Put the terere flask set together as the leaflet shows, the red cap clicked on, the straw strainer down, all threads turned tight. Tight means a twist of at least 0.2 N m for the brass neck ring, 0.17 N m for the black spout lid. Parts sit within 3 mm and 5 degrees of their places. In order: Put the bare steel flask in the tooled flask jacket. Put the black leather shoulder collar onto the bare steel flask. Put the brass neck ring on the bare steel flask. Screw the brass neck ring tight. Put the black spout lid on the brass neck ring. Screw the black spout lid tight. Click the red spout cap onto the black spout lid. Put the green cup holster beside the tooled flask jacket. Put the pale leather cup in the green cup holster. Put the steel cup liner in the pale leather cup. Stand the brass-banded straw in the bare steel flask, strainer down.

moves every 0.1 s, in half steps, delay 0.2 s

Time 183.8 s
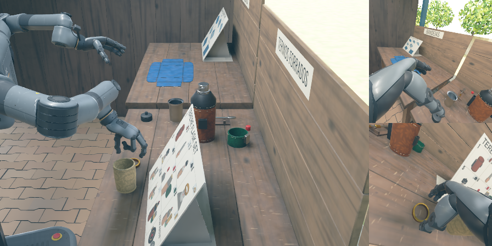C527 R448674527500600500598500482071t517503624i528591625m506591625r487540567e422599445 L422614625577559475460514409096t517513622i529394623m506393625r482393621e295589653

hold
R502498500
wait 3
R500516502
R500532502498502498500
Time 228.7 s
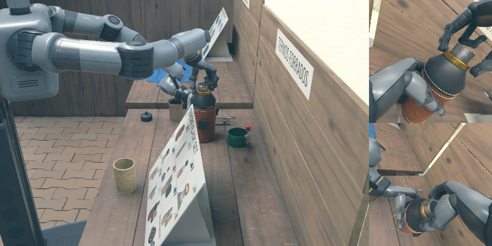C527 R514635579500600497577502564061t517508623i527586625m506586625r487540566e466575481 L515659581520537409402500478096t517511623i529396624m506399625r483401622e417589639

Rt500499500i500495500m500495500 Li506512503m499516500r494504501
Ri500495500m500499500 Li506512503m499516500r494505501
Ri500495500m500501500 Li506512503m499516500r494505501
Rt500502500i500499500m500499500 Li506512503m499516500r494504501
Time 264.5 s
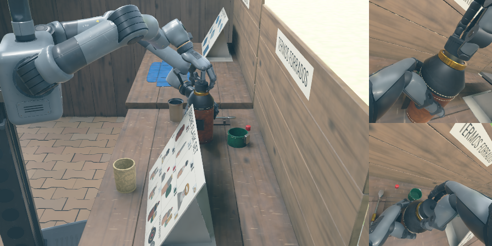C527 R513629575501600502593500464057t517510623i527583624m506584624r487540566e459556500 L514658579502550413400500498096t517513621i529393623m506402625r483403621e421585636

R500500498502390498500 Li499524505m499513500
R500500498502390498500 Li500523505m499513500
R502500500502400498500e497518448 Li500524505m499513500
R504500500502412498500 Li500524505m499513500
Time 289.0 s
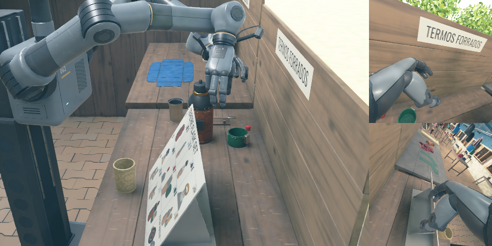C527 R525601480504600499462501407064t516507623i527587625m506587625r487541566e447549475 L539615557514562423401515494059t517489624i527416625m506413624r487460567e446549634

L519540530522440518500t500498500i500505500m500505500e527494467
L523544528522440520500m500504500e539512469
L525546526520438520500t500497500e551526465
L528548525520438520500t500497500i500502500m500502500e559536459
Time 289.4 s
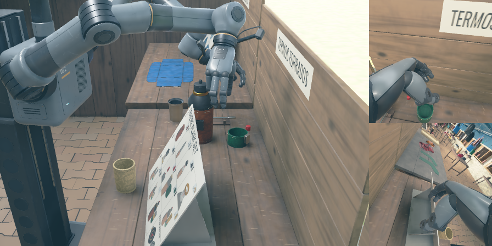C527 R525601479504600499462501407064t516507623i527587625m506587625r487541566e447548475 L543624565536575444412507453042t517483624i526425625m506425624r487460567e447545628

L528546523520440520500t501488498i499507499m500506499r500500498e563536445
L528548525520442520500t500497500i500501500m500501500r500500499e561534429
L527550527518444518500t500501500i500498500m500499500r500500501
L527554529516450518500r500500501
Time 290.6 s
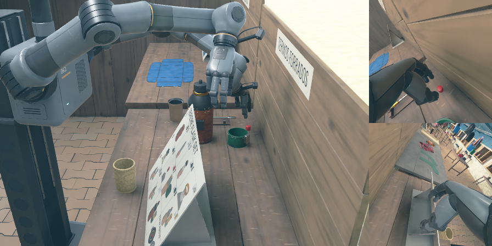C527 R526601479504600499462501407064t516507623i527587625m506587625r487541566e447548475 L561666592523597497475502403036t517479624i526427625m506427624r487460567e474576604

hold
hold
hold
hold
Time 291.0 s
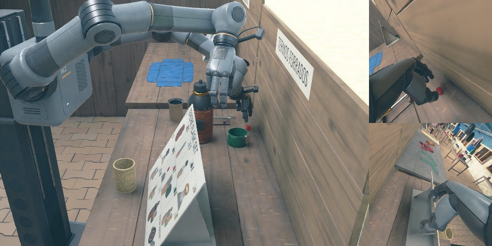C527 R525601479504600499462501407064t516507623i527587625m506587625r487541566e447548475 L562670596521598493472499404036t517479624i526427625m506427624r487460567e475581607

L500502502
hold
hold
hold
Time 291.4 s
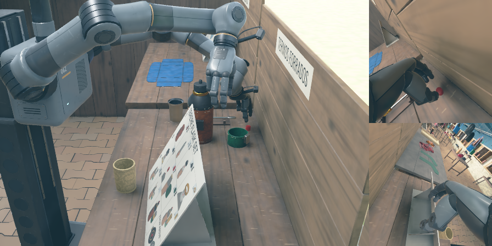C527 R526601479504600499462501407064t516507623i527587625m506587625r487541566e447548475 L562671596521598493472499404036t517479624i526427625m506427624r487460567e475581607

hold
L504524498
L506546496
L508554494
L508544496
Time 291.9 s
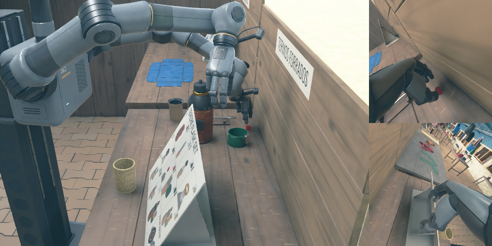C527 R525601479504600499462501407064t516507623i527587625m506587625r487541566e447548475 L563674596521598493472499404036t517479624i526427625m506427624r487460567e475583606

L504526498
L500506500500500500500
hold
L500500500t500497500i500502500m500502500
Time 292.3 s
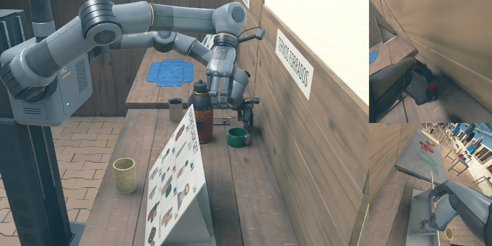C527 R526601479504600499462501407064t516507623i527587625m506587625r487541566e447548475 L564682595521598493472500404036t517479624i526427625m506427624r487460567e476591603

Lt500494500i500505500m500504500
Lm500504500
Lt500496500i500505500m500504500
Lt500496500i500505500m500504500
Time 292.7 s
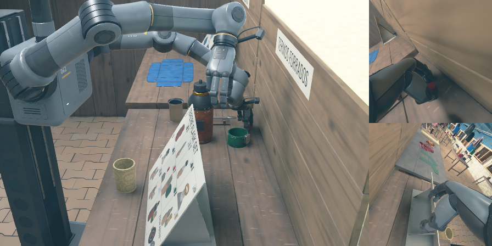C527 R526601479504600499462501407064t516507623i527587625m506587625r487541566e447548475 L564682595521598493472499404029t517475624i526430625m506430624r487460567e476591603

Li500505500m500504500
Lt500497500i500505500m500504500
Lt500496500i500505500m500504500
Li500505500m500504500
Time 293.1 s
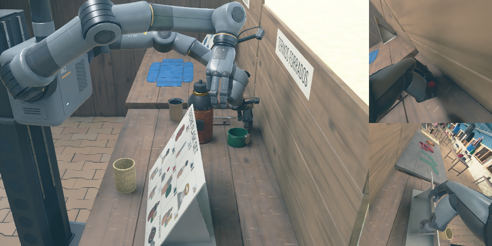C527 R526601479504600499462501407064t516507623i527587625m506587625r487541566e447548475 L564682595521598493472499404019t517471624i525436625m506435624r487460567e476591603

Lt500501500i500500499m500504500
Li500499499m500504500
Lm500505500
Lt501486497i499507499m500503499r500500499
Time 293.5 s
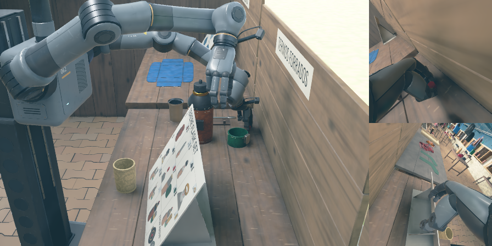C527 R526601479504600499462501407064t516507623i527587625m506587625r487541566e447548475 L564682595521598493472499404016t517471624i525438625m506439624r487460567e476591603

Lt502476492i499512497m500506496r500500497
Lt501483495i499508498m500504497
Lt502482494i499510497m500507496r500500497
Lt502480493i499512496m500509496r500500497
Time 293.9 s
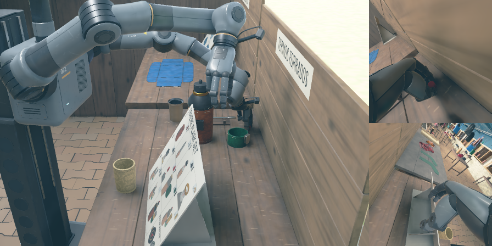C527 R526601479504600499462501407064t516507623i527587625m506587625r487541566e447548475 L564682595521598493472499404013t517468623i525438625m506440624r487460565e476591603

Lt503479493m500510496r500500497
Lr500500497
L500494500i499512496r500500497
L498470500
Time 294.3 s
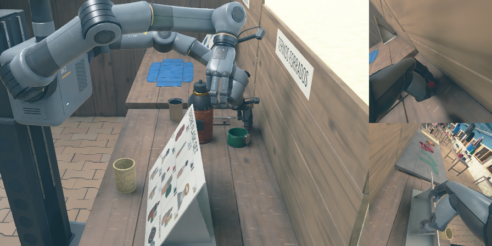C527 R526601479504600499462501407064t516507623i527587625m506587625r487541566e447548475 L564682595521598493472499404012t516468623i525439625m506440624r487460561e476591603

L496440502r500499498
L484412508t503477491i499513495m500510495
L472396511r500499499
L464388515r500499499e469410541
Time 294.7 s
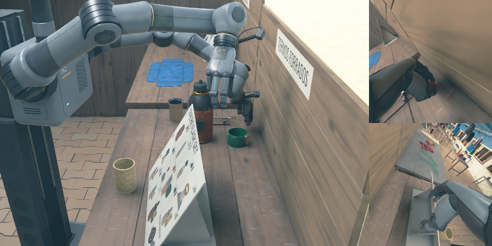C527 R526601479504600499462501407064t516507623i527587625m506587625r487541566e447548475 L564673595521598493472499404012t517468623i525439625m506440624r487459558e476586605

L460386517502498500500t504475490i499514495m500512494r500499499
L460384517t504472488i499516494m500513493r500499499
L460382515500500500500t505471487m500514493
L460384515i499517494
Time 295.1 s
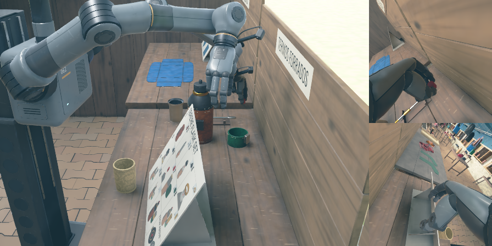C527 R526601479504600499462501407064t516507623i527587625m506587625r487541566e447549475 L555649598522597494473500404011t516467623i525439624m506440624r487458557e469567614

L458388513t505471488
L450402501
L442422485
L431448465502498500500
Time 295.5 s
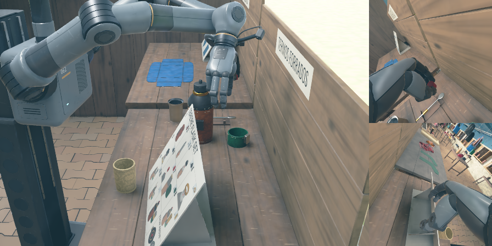C527 R526601480504600499462501407064t516507623i527587625m506587625r487541566e447549475 L546625601523597493473500404011t516467623i525439625m506440624r486457557e458554624

L419468446e470468505
L411484432e478470496
L407496424
L410506418
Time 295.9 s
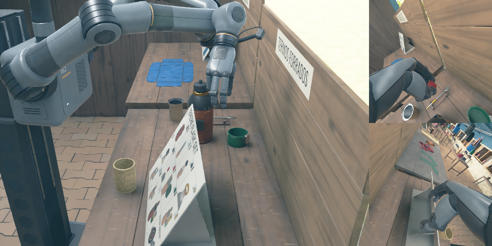C527 R526601480504600499462501407064t516507623i527587625m506587625r487541566e447549475 L530615593523597494473500404011t516467623i525439625m506440624r486457557e450547628

L419512422500500500500
L451510451
L482504484
hold
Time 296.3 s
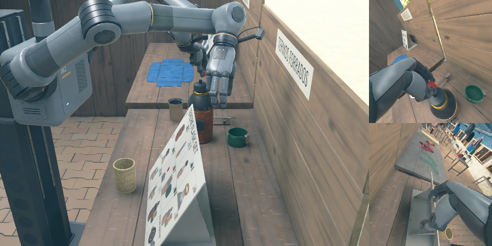C527 R525601479504600499462501407064t516507623i527587625m506587625r487541566e447549475 L512616577524597494473501404011t516467623i525439625m506440624r486457556e448543625

hold
L500506498500500504500
L498510494502500504500
L498508494
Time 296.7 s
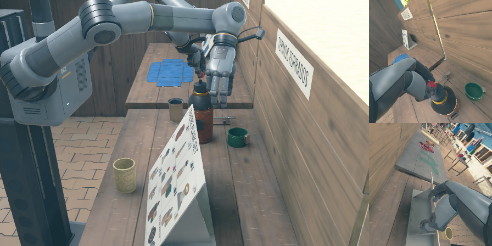C527 R526601480504600499462501407064t516507623i527587625m506587625r487541566e447548475 L512617576522597494473500404011t516467623i525439625m506440624r486457556e449543624

L500504498502500502500
hold
hold
hold
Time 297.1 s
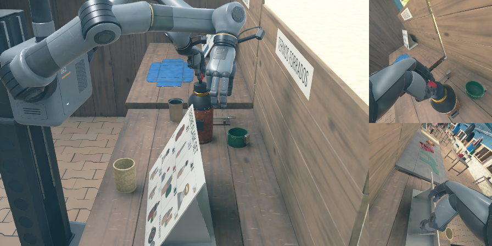C527 R526601479504600499462501407064t516507623i527587625m506587625r487541566e447548475 L512618575521598496473501404011t516467623i525439625m506440624r486457556e450543622

hold
hold
L498498498
hold
L500498500t505472489i499518493
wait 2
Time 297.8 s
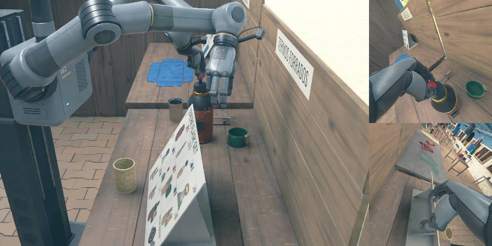C527 R526601479504600499462501407064t516507623i527587625m506587625r487541566e447548475 L511618575521598495473501404011t516467623i525439625m506440624r486457556e450543622

L500502500
L500504502
L500506502
L500508500
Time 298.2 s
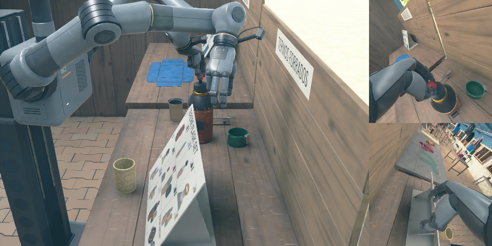C527 R526601479504600499462501407064t516507623i527587625m506587625r487541566e447548475 L512618575521598495473501404011t516467623i525440625m506440624r486457556e450543622

L500510500
L500510500
hold
hold
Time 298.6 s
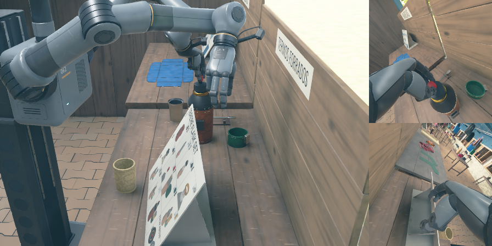C527 R526601479504600499462501407064t516507623i527587625m506587625r487541566e447548475 L512620575521598496473501404011t516467623i525440625m506440624r486457556e451544622

hold
L500508498
L500518498
L500522500e504500492
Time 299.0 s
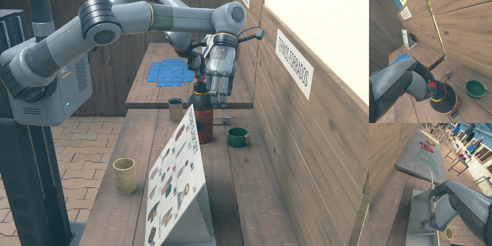C527 R526601479504600499462501407064t516507623i527587625m506587625r487541566e447548475 L512621575521598496473501404011t516467623i525440625m506440624r486457556e451544622

L500520500
L500514498
L500506498t504470487i499515494m500513494
L502498500
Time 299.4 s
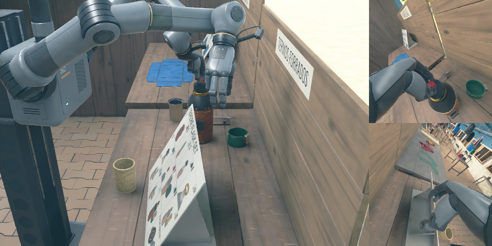C527 R525601479504600499462501407064t516507623i527587625m506587625r487541566e447549475 L512622575521598496473502404011t517467623i525440625m506440623r486457556e451543621

L500492500
L500492498
L500492498
hold
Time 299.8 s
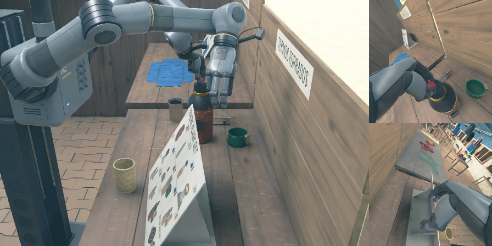C527 R526601479504600499462501407064t516507623i527587625m506587625r487541566e447549475 L512622575520598496473501404011t516467623i525439625m506440624r486457556e451544621

hold
L498498502
L500502502t505477491i499512495m500511495
L500502500t502492498i500504499m500504499
Lt500501500i500499500m500499500
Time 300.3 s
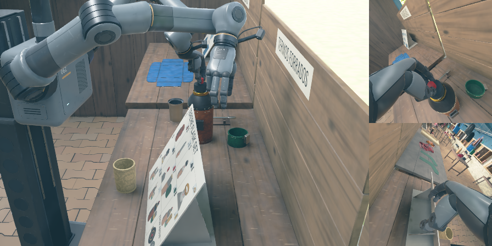C527 R526601479504600499462501407064t516507623i527587625m506587625r487541566e447549475 L512622575520598496473501404011t515467623i525439625m506439624r486457556e451543621

Lt500501500i500499500
Lt500501500i500499500m500498500
Lt500502500i500498500m500498500
Lt500506500i501495500m500494500r500501502
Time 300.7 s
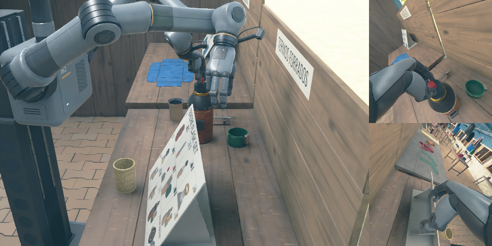C527 R526601479504600499462501407064t516507623i527587625m506587625r487541566e447549475 L512622575521598496473501404015t515469623i525437625m506438624r486457556e451544621

Lt501510500i501490499m500489500r500501505
Lt501507500m500488500r500501505
Li500496500m500496500r500501506
L498496500r500501505
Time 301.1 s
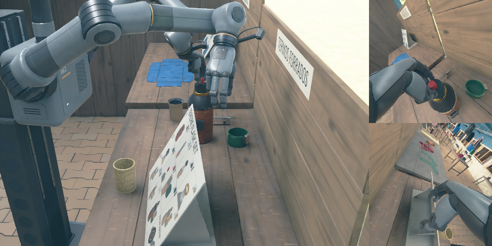C527 R526601479504600499462501407064t516507623i527587625m506587625r487541566e447549475 L512622575521598496473501404031t516477623i526430624m506429624r487459560e451544621

L494470502t501500500m500503500r500501504
L492446502t501503500i500498500m500498500
L506454498500502500500t501509500i501492500m500492500r500500501
L528482495500506502500t500514500i501487500m500486500
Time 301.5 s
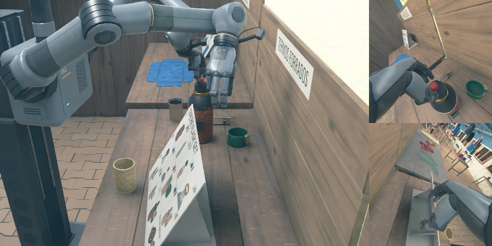C527 R526601479504600499462501407064t516507623i527587625m506587625r487541566e447549475 L511618576521598495473501404034t517478623i526428625m506428624r487460566e450543622

L564518485502512506500t500517500i502483500m500483500
L592546478504518508500t500518500i502483500m500483500
L598564478504520508500t500517499i501486500m500483500e555532447
L592572480502522508500e553538451
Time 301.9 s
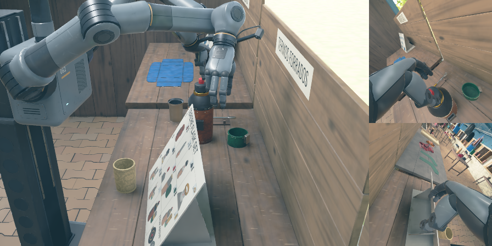C527 R525601480504600499462501407064t516507623i527587625m506587625r487541566e447549475 L520617574518598495467501406067t517494624i527411625m506411624r487460566e452543620

L576582483502524508500t500506500i500495500
L562592485504524508500i500497500
L552606489504526508500
L544614489504526508500
